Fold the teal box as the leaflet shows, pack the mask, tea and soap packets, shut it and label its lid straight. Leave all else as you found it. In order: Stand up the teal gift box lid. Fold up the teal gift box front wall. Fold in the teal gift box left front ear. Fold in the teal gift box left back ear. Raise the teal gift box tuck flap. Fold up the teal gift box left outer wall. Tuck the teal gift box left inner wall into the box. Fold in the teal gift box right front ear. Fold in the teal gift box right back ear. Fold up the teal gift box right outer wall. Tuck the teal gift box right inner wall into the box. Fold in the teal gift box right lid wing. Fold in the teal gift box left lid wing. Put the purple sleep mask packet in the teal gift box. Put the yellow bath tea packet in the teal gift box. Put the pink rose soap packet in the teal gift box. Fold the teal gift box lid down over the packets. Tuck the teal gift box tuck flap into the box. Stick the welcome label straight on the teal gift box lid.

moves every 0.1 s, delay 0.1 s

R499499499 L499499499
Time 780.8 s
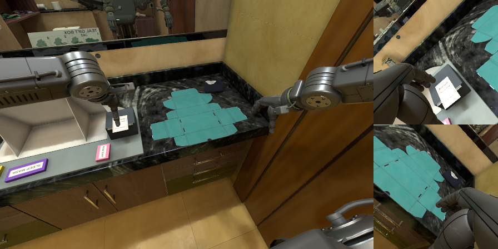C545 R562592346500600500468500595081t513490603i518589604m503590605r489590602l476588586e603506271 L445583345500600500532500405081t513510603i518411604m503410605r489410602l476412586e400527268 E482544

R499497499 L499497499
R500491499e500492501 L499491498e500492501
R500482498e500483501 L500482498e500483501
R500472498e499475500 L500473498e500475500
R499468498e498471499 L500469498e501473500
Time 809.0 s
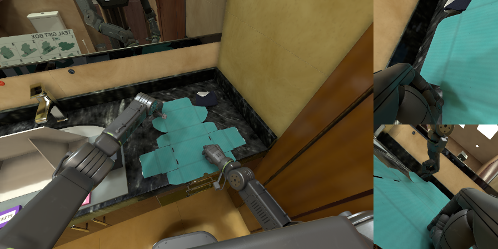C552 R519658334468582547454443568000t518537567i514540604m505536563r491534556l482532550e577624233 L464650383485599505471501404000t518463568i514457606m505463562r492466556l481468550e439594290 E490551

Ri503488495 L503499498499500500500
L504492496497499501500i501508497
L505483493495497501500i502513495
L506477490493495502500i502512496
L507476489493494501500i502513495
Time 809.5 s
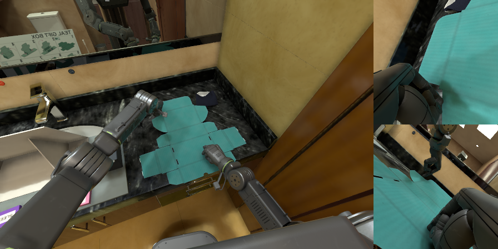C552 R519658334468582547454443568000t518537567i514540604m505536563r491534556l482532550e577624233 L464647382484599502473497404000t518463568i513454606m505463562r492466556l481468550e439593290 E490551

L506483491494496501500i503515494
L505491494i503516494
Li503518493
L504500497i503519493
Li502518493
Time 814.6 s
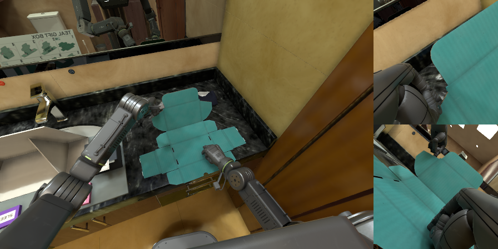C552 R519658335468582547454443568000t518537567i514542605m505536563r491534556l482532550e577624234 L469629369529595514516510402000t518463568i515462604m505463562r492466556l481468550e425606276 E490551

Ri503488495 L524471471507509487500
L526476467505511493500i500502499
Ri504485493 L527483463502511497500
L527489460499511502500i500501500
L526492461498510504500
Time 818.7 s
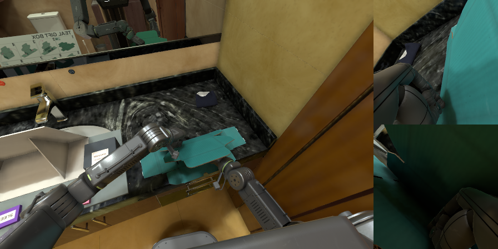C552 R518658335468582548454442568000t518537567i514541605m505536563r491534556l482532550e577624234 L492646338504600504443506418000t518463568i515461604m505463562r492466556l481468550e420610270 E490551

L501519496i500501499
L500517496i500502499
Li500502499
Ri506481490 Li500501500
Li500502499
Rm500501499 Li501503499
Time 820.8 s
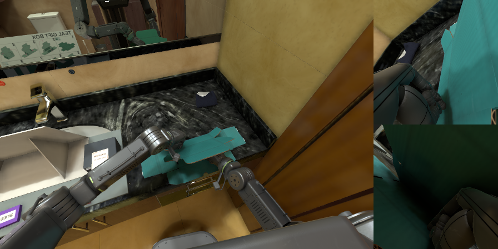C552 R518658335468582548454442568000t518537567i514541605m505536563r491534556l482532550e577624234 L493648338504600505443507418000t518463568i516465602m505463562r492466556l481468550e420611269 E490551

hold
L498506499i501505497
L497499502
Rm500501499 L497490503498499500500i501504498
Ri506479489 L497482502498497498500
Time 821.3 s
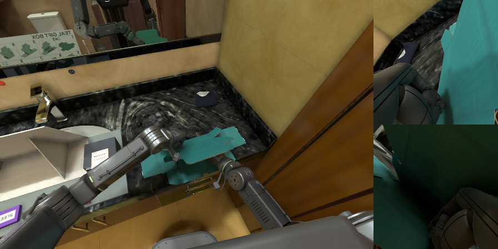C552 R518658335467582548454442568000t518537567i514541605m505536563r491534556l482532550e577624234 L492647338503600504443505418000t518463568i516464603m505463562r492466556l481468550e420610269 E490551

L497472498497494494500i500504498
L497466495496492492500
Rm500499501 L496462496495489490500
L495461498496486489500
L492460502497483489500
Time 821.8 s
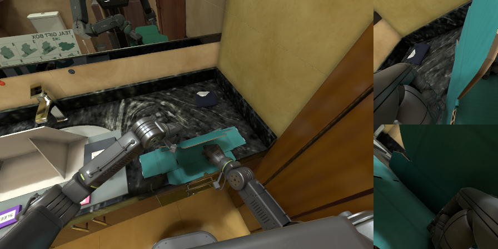C552 R518658335468582547454443568000t518537567i514540605m505537562r491534556l482532550e577624234 L491634336513599500453506412000t518463568i516467601m505463562r492466556l481468550e418609269 E490551

L490460506499481490500i499500500e491492504
L486460510501480491500e484483509
L481462513502480492500i499497502e478476512
L473466515504481494500i499495502e473473509
Ri506480489 L465471514506482497500i499495502e472476503
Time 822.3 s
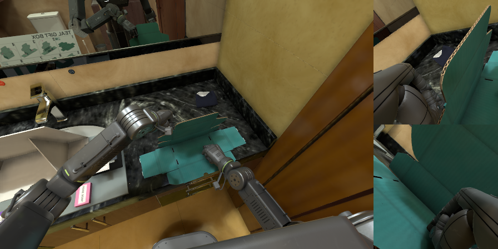C552 R518658335468582547454443568000t518537567i514540605m505536563r491534556l482532550e577624234 L485617340526596506480512403000t518463568i515464603m505463562r492466556l481468550e413604271 E490551

L459479505508484500500i499496501e470484490
L456487494508488503500i500498501
L463498480507494504500i500499501
Ri506481489 L475507469506499504500
L493517461503504504500
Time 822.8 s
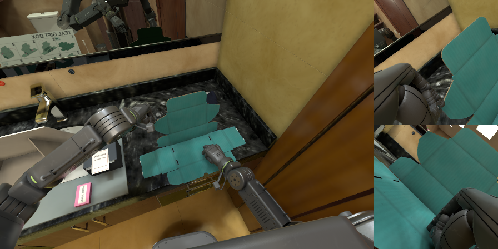C552 R519658335468582547454443568000t518537567i514540604m505536563r491534556l482532550e577624234 L468610339523595521498522402000t518463568i515460605m505463562r492466556l481468550e401598266 E490551

L509524456502507503500
L520528454500510503500
Ri506481490 L523528455500511503500
L517520468
L510511484
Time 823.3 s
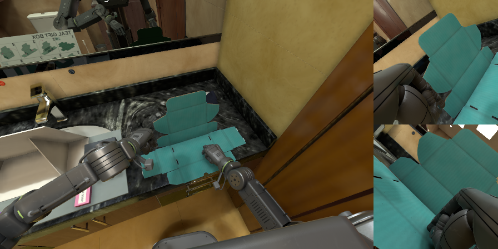C552 R519658335468582548454442568000t518537567i514540605m505536563r491534556l482532550e577624234 L472620320521595522486525404000t518463568i515461604m505463562r492466556l481468550e396602253 E490551

Ri506479489 L504504496499502500500
hold
hold
hold
R498501502496492496500i506480489e510498515 L512508492501509501500
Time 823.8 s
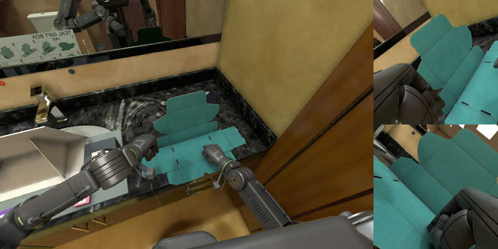C552 R519658335468582547454443568000t518537567i514540605m505536563r491534556l482532550e577624234 L474622317521596520483524404000t518463568i515461604m505463562r492466556l481468550e396603251 E490551

R495491506493484493500 L524516483503518502500
R493484509491477492500 L533522477504524503500e501501499
R492480509492475492500i506485490 L536523475504526503500
R492481508494474492500i500502501e530479558 L537525475504527504500
R491487508495473492500i498508505e521479556 L537526477505527504500
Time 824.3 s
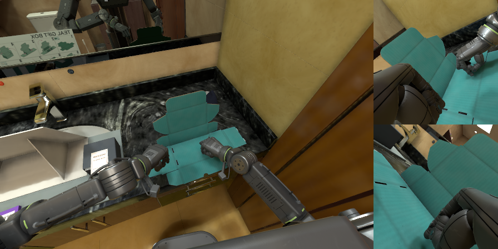C552 R516653337466589531433454558000t518536568i517526598m505536563r491534556l482532550e586621246 L484629309523596518458527414000t518463568i515461604m505463562r492466556l481468550e396604250 E490551

R491493509496471492500e510481555 L538528482506526504500
R491498510497470492500i499507503 L539530488506524504500
R490500510497470493500i499503501 L541532493507523504500
R490501510498470493500i499505502 L542533497508522505500
R489500509498471493500 L543534499509522505500
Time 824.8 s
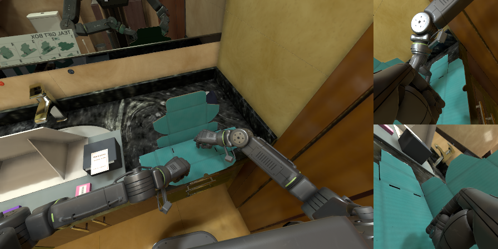C552 R512652340468594512410466527000t518537567i515537603m505536563r491534556l482532550e590614268 L501642304523596518428530437000t518463568i515461604m505463562r492466556l481468550e402607255 E490551

R489501509498471493500i500502501 L541532500509520504500
R489502509498473493500i500501500 L529523500507515503500
R489505509498476494500 L515512500
R490510507499484496500
R492514505
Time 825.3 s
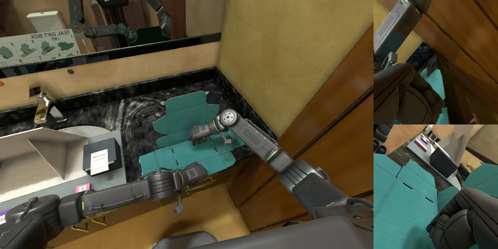C552 R507654344475597498404475490000t518537567i515539604m505536563r491534556l482532550e579610285 L514652304523595523415531458000t518463568i515461604m505463562r492466556l481468550e412609263 E490551

R496518502500497499500i500501500
R498518501
R500513500i500501500
Ri499503501
hold
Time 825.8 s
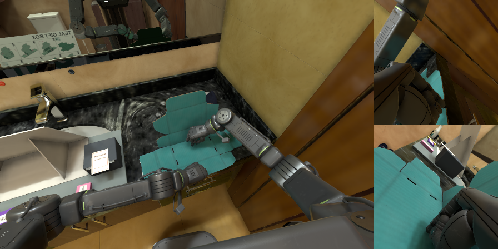C552 R506658346475597497404475485000t518537567i515538604m505536563r491534556l482532550e573610291 L514652305523595523415531458000t518463568i515461604m505463562r492466556l481468550e413610264 E490551

Ri499504501
hold
hold
Ri499505502
hold
L499500502
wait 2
Ri499505501
L499501501
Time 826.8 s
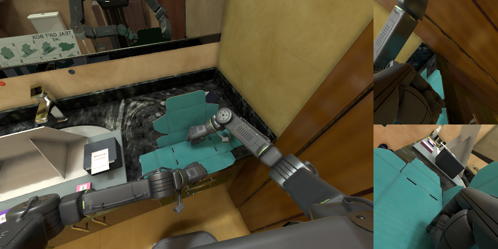C552 R506658346475597496404475485000t518537567i515538604m505536563r491534556l482532550e573609291 L513652305523595523415531458000t518463568i515461604m505463562r492466556l481468550e412609265 E490551

hold
Ri499504501
L501505502502499501500
Ri499507502 L503513503507497503500
L504519504511496505500
L503522504514495507500
Ri498508502 L501517506514495507500
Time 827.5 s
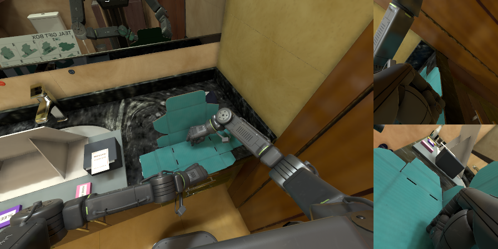C552 R506658346475597496404475485000t518537567i515538604m505536563r491534556l482532550e573609291 L514655306520594529415531458000t518463568i515461604m505463562r492466556l481468550e415613261 E490551

Ri499506501 L499511508513495507500
L498503508511496506500
L498496507510496505500
L497490507509496504500
Ri499506501 L497486509509496504500i499498501e504502499
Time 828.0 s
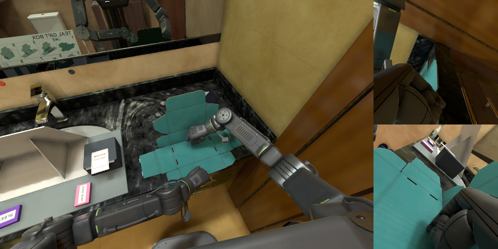C552 R506658347475597497404475485000t518537567i515539604m505536563r491534556l482532550e573609292 L514659308509588547415531458000t518463568i515462604m505463562r492466556l481468550e420619254 E490551

Ri499507501 L497484511508494505500
Ri498507501 L497481513507491506500i499497501
Ri498508501 L496481515504488505500
L495480517501486502500i498492503
Ri498508501 L495485516500487500500i498491503
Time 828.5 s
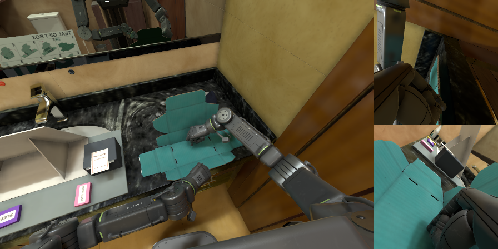C552 R506658347475597497404475486000t518537567i514540605m505536563r491534556l482532550e573609291 L513652311497583556417529453000t518463568i516467602m505463562r492466556l481468550e423620253 E490551

Ri498509501 L496491511i498490503
Li498490503
Ri498510502 Li498490504
Ri498510502 Li497489504
Li498490503
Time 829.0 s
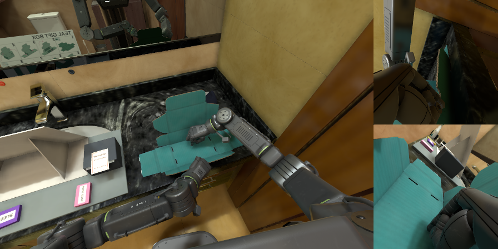C552 R506658347475597497404475486000t518537567i514541605m505536563r491534556l482532550e573609291 L512648314491583556423529444000t518463568i515461604m505463562r492466556l481468550e427622253 E490551

Ri498511502 Li498493502
Ri498511502 Li499497501
L499499503499499499500
Ri498512502 L497499506498495494500
Ri498512502 L495498510497489489500
Ri498512502 L493498513497486486500i499497501
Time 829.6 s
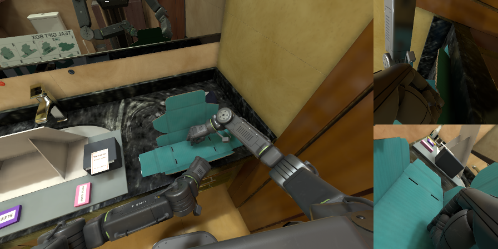C552 R506658347475597497404475486000t518537567i514541605m505536563r491534556l482532550e573609291 L512648315491583555424530442000t518463568i514458605m505463562r492466556l481468550e427622253 E490551

Ri498512502 L493497515497484485500
Ri498512502 L493497515498484484500
Ri498512502 L492497515499483484500i499498500e510506489
Ri498512502 L492497515500483484500i499499500e511506488
Ri498512502 L492497516501483485500
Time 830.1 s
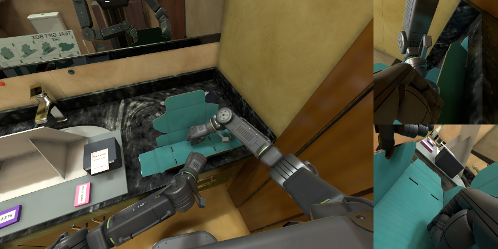C552 R506658347475597497404475486000t518537567i514542605m505536563r491534556l482532550e573609291 L510646320498586550447542427000t518463568i514459605m505463562r492466556l481468550e430625247 E490551

Ri498512502 L492498516502483486500i498494502
Ri498512502 L492500516503482486500i499495502
Ri498512502 L492501516504482487500
Ri498512502 L493503517505482489500i499497500
Ri498512502 L493506518506484491500i499497500
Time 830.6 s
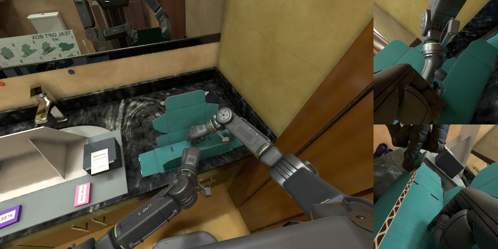C552 R506658347475597497404475486000t518537567i514542605m505536563r491534556l482532550e573609291 L507646326503585553477552418000t518463568i515460604m505463562r492466556l481468550e437627242 E490551

Ri498512502 L493509518506486492500i499496501
Ri498512502 L493511517505490495500
Ri498512502 L493511515503494497500i498492503
Ri498512502 L495508511i499497501
Ri498512502 Li499495501
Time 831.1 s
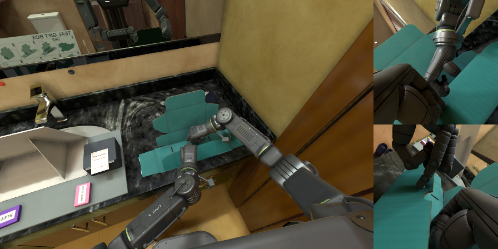C552 R506658347475597497404475486000t518537567i514542605m505536563r491534556l482532550e573609291 L505649333501580560498560420000t518463568i515462603m505463562r492466556l481468550e445628240 E490551

Ri498512502 Li499496502
Ri498512502 Li499498501
Ri498512502 Li499496502
Ri498512502 Li500499500
Ri498512502 L498505503
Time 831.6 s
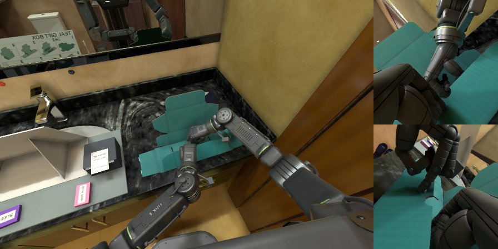C552 R506658347475597497404475486000t518537567i514542605m505536563r491534556l482532550e573609291 L504649334501580560499560420000t518463568i515464602m505463562r492466556l481468550e445628241 E490551

Ri498512502 L497507505
Ri498512502 L497509506i499498501
Ri498512502 L496511507i499498501
Ri498512502 L496512507i499499501
Ri498512502 Li500499501
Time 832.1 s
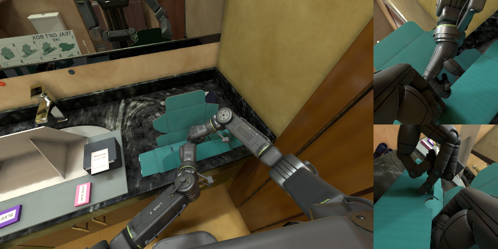C552 R506658347475597497404475486000t518537567i514542605m505536563r491534556l482532550e573609292 L504650335501579561499561421000t518463568i516465602m505463562r492466556l481468550e445628241 E490551

Li500500501
Li500501500
hold
Li500501499
Li500499500
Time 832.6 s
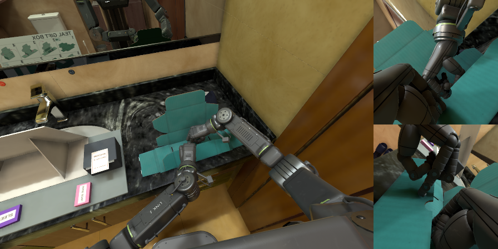C552 R506658347475597497404475486000t518537567i514542605m505536563r491534556l482532550e573609292 L504650336501579561499561421000t518463568i516466602m505463562r492466556l481468550e445628242 E490551

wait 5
Li499500500
Li500501500
hold
hold
hold
hold
L499504499i500499500
L500499494
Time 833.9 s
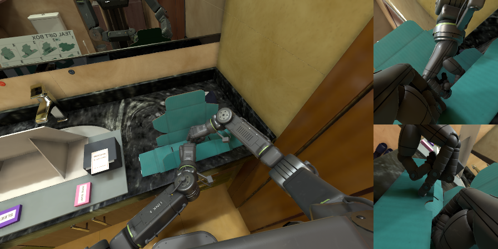C552 R506658347475597497404475486000t518537567i514542605m505536563r491534556l482532550e573609292 L504650336501580561499561420000t518463568i516466602m505463562r492466556l481468550e445628242 E490551

L502494489498500500500e499501495
L505490484497499500500e501501493
L508489477494498500500
Ri498512502 L510491472491497500500
Ri498512502 L510495470489496500500i500501500
